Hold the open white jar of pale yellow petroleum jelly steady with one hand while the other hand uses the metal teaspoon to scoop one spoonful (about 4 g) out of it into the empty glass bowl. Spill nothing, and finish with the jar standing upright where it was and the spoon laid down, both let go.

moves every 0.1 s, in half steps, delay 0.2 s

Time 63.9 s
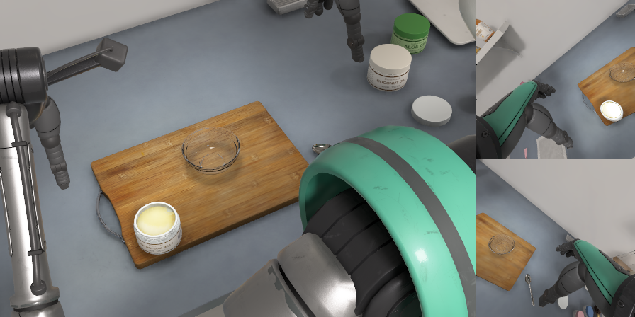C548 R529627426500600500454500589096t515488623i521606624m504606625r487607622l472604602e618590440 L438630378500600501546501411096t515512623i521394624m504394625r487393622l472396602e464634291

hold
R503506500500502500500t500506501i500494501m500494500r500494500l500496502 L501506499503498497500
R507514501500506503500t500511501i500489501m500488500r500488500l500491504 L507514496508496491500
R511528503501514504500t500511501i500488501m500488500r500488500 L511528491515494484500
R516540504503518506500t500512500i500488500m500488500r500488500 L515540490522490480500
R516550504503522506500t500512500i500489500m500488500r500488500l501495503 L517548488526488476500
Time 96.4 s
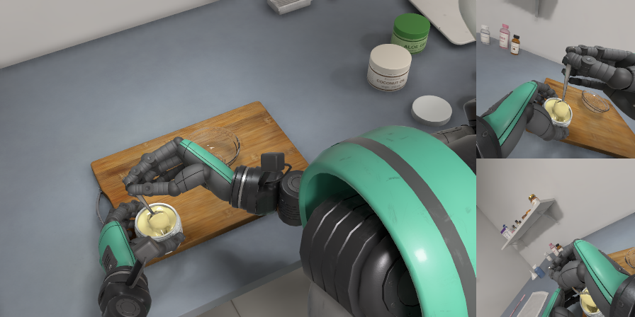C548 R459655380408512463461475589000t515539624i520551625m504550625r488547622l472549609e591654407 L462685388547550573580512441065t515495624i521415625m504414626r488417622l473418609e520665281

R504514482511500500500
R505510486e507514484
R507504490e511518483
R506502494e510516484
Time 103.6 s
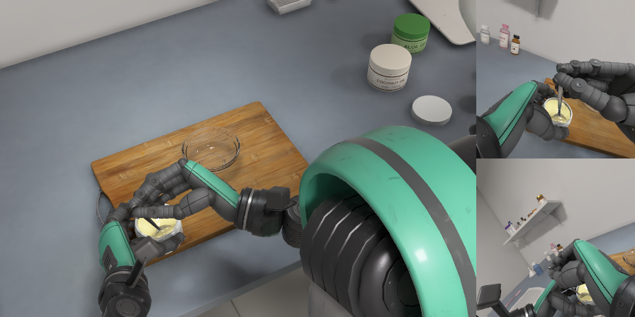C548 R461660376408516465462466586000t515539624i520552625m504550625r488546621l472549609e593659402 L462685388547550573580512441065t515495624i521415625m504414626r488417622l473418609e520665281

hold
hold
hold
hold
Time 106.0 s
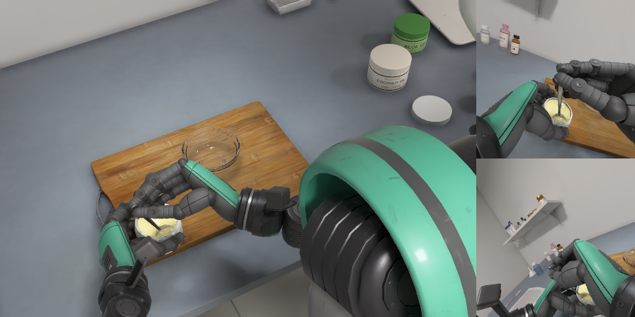C548 R461660376408516465462466586000t515539624i520552625m504550625r488546621l472549609e593659402 L462685388547550573580512441065t515495624i521415625m504414626r488417622l473418609e520665281

hold
hold
hold
R500496500
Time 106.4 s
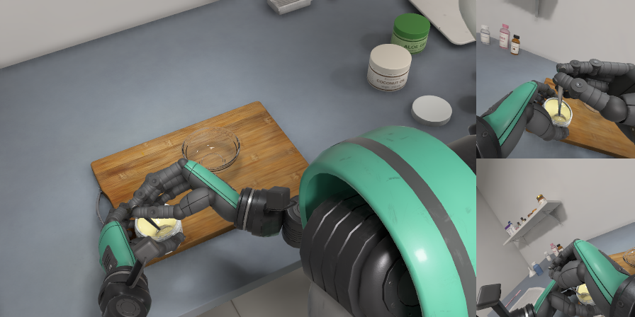C548 R461660376408516465462466586000t515539624i520552625m504550625r488546621l472549609e593659402 L462685388547550573580512441065t515495624i521415625m504414626r488417622l473418609e520665281

R499494499r499500500
R499490499
R499486499
R499484499500502500500
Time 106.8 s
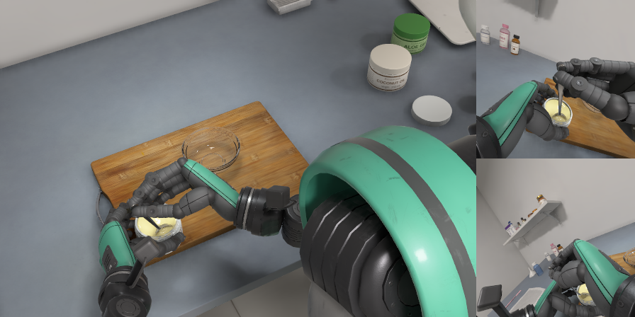C548 R461659375408516465462466586000t515539624i520552625m504550625r487547621l472549609e593659402 L462685388547550573580512441065t515495624i521415625m504414626r488417622l473418609e520665281

R499484499
R497486497
R497486500
R496484501
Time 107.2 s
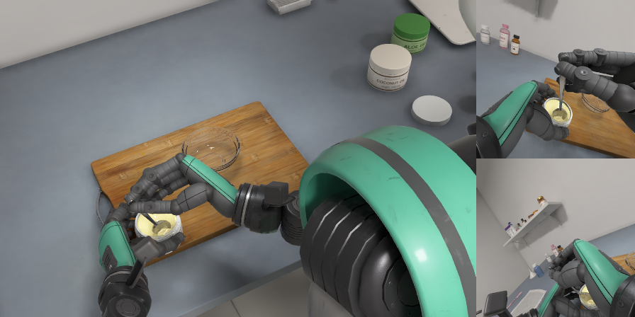C548 R460656375407516466462466586000t515539624i520552625m504550625r487547621l472549609e592659402 L462685388547550573580512441065t515495624i521415625m504414626r488417622l473418609e520665281

R494484506499500499500
R492482511494500500500
R490480519490498499500
R492480526486498497500
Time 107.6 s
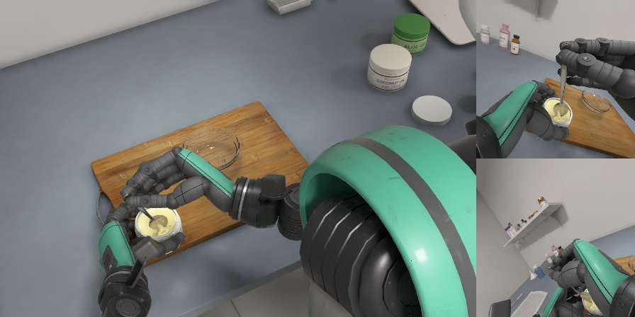C548 R459653376407516466462467586000t515539624i520552625m504550625r487547621l472549609e591658402 L462685388547550573580512441065t515495624i521415625m504414626r488417622l473418609e520665281

R493480527483498497500e496488516
R493484524484500499500e496490513
R495488517487500499500
R499494510
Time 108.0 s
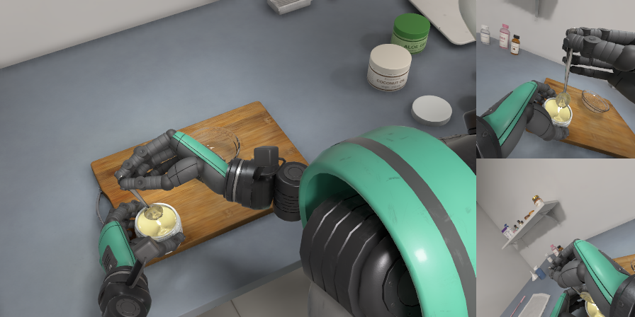C548 R457649380408513463461476589000t515539624i520552625m504550625r487547621l472549609e590656404 L462685388547550573580512441065t515495624i521415625m504414626r488417622l473418609e520665281

hold
hold
hold
R497500509493504499500e496496501
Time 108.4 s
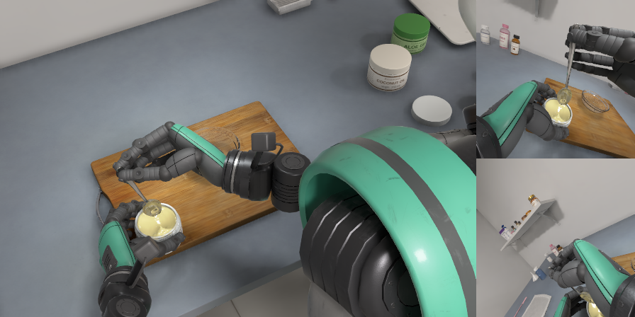C548 R457648382408512462461480590000t515539624i520552625m504550625r487547621l472549609e590656405 L462685388547550573580512441065t515495624i521415625m504414626r488417622l473418609e520665281

R495502517486508497500e493492504
R492504528479514496500e489488506
R492508537473516496500e489492500
R492508540469518495500e487490502
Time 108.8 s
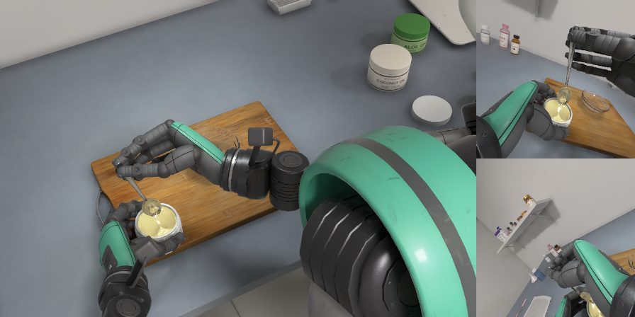C548 R456649384407511465464486592000t515539624i520552625m504550625r487547621l472549609e589655406 L462685388547550573580512441065t515495624i521415625m504414626r488417622l473418609e520665281

R495510540467518493500e486488503
R495512540470520493500e487490502
R496514541470520493500e487490502
R498516540469520495500e487488504
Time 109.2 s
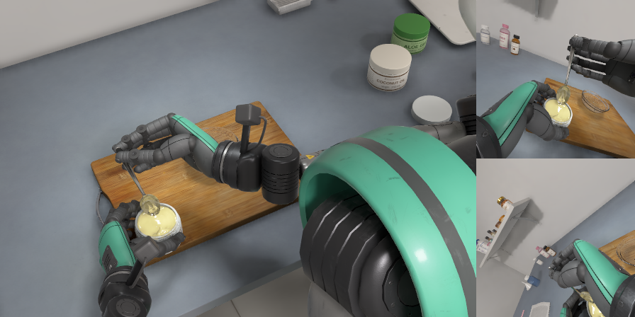C548 R455650393404508475475508597000t515539624i520552625m504550625r487547621l472549609e587653406 L462685388547550573580512441065t515495624i521415625m504414626r488417622l473418609e520665281

R499518538469518495500e489488500
R499522535469518495500e490492499
R499526533470516493500
R500532523476512493500
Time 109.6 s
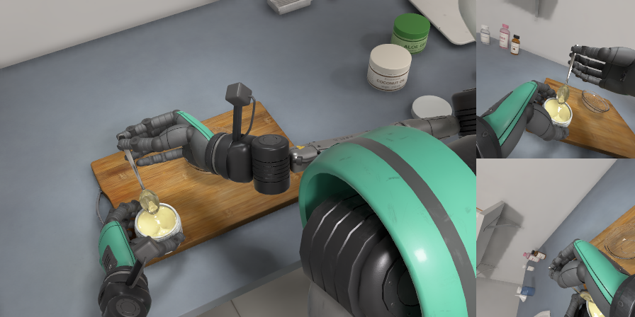C548 R454654401401508486489529595000t515539624i520552625m503550625r487547621l472549609e585651406 L462685388547550573580512441065t515495624i521415625m504414626r488417622l473418609e520665281

R502534510480506492500
R500534503481502490500t500519492r501498499e497500497
R499534501480500489500e496494501
R499534504477500486500e494488509
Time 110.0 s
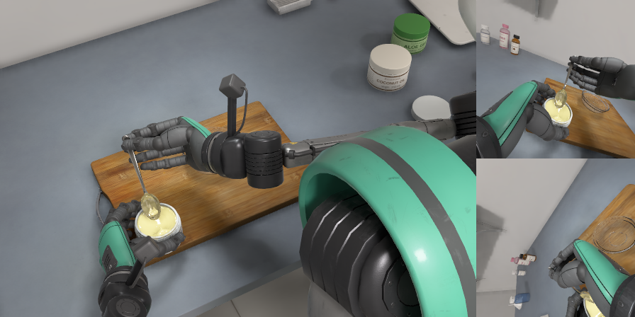C548 R454661406401511491497545589000t515539624i520552625m503550625r487547621l472549609e584651405 L462685388547550573580512441065t515495624i521415625m504414626r488417622l473418609e520665281

R497536506473500485500e492482514
R497536506469500484500e488474519
R496532507469500484500e488472519
R499524507474500486500e489474514
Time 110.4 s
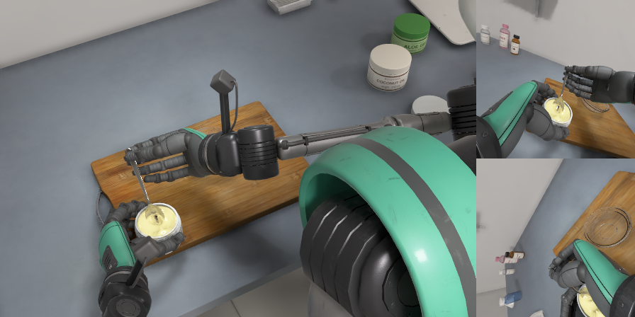C548 R453669406402519489502560580000t515539624i520552625m503550625r487547621l472549609e582649406 L462685388547550573580513441065t515495624i521415625m504414626r488417622l473418609e520665281

R499518504481500488500e493480510
R501510501490500493500e494490506
R500504500
hold
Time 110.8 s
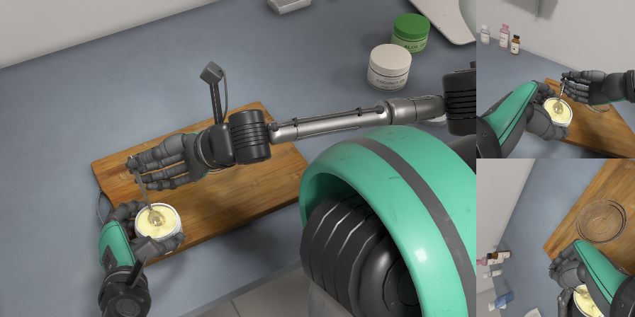C548 R453673407404525485508572569000t514539624i520552625m503550625r487547621l472549609e580644409 L462685388547550573580512441065t515495624i521415625m504414626r488417622l473418609e520665281

hold
hold
hold
hold
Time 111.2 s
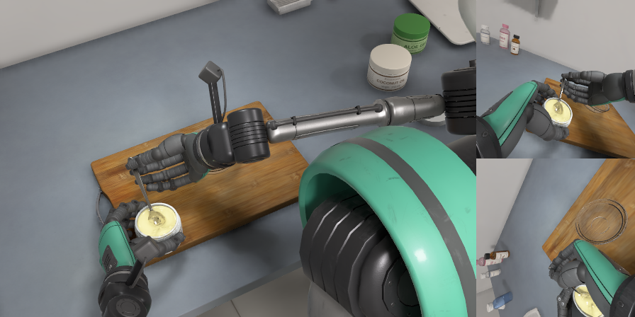C548 R453674407404526485509572569000t514539624i520552625m503550625r487547621l472549609e580644409 L462685388547550573580512441065t515495624i521415625m504414626r488417622l473418609e520665281

hold
hold
hold
hold
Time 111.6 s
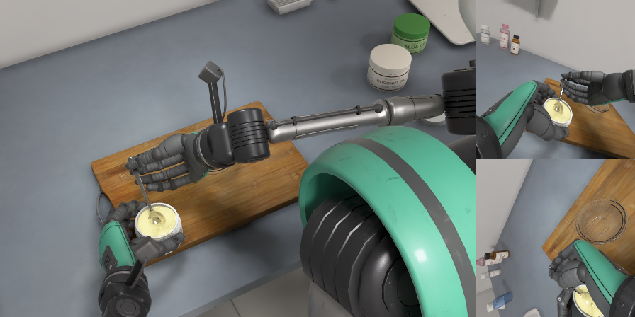C548 R453674407404526485509572569000t514539624i520552625m503550625r487547621l472549609e580644409 L462685388547550573580512441065t515495624i521415625m504414626r488417622l473418609e520665281

hold
hold
hold
hold
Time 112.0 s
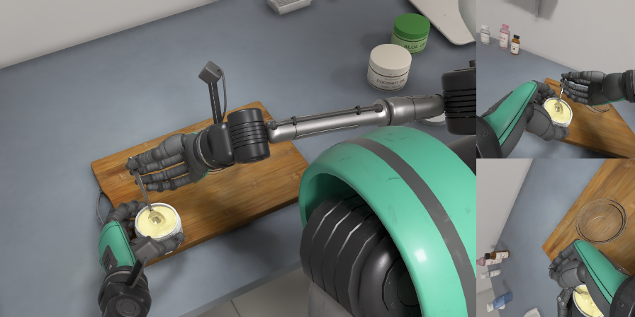C548 R453674407404526485509572569000t514539624i520552625m503550625r487547621l472549609e580644409 L462685388547550573580512441065t515495624i521415625m504414626r488417622l473418609e520665281

hold
hold
hold
hold
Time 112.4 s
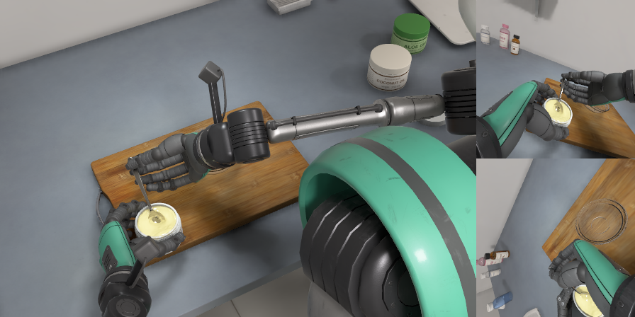C548 R453674407404526485509572569000t514539624i520552625m503550625r487547621l472549609e580644409 L462685388547550573580512441065t515495624i521415625m504414626r488417622l473418609e520665281

hold
hold
hold
hold
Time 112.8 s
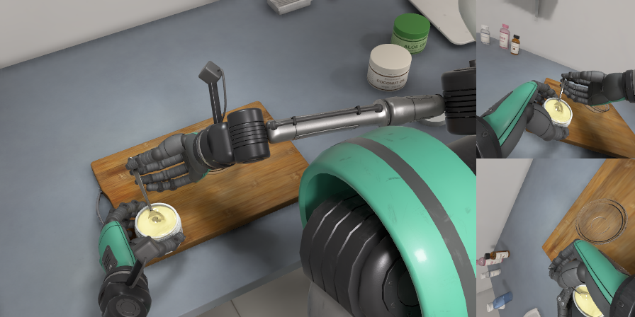C548 R453674407404526485509572569000t514539624i520552625m503550625r487547621l472549609e580644409 L462685388547550573580512441065t515495624i521415625m504414626r488417622l473418609e520665281

hold
hold
hold
hold
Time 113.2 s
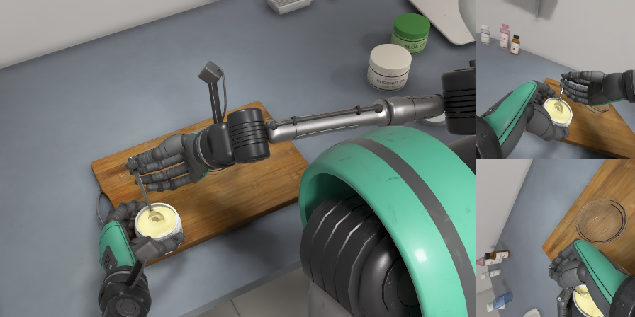C548 R453674407404526485509572569000t514539624i520552625m503550625r487547621l472549609e580644409 L462685388547550573580512441065t515495624i521415625m504414626r488417622l473418609e520665281

hold
hold
hold
hold
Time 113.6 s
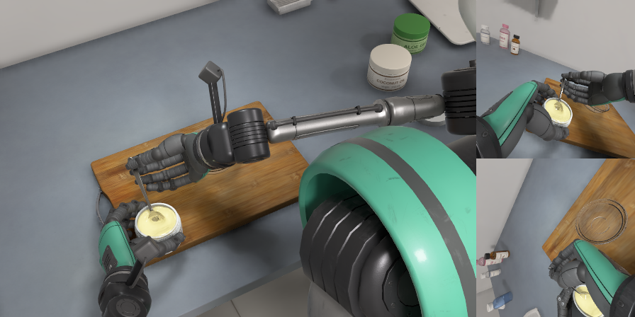C548 R453674407404526485509572569000t514539624i520552625m503550625r487547621l472549609e580644409 L462685388547550573580512441065t515495624i521415625m504414626r488417622l473418609e520665281

hold
hold
hold
hold
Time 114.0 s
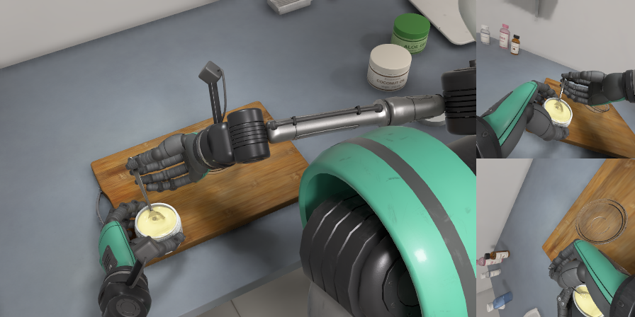C548 R453674407404526485509572569000t514539624i520552625m503550625r487547621l472549609e580644409 L462685388547550573580512441065t515495624i521415625m504414626r488417622l473418609e520665281

hold
hold
hold
hold
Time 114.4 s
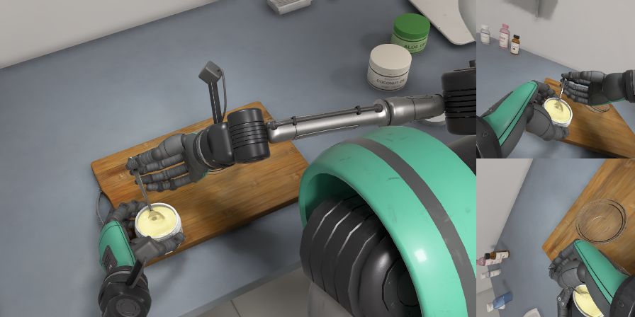C548 R453674407404526485509572569000t514539624i520552625m503550625r487547621l472549609e580644409 L462685388547550573580512441065t515495624i521415625m504414626r488417622l473418609e520665281

hold
hold
hold
hold
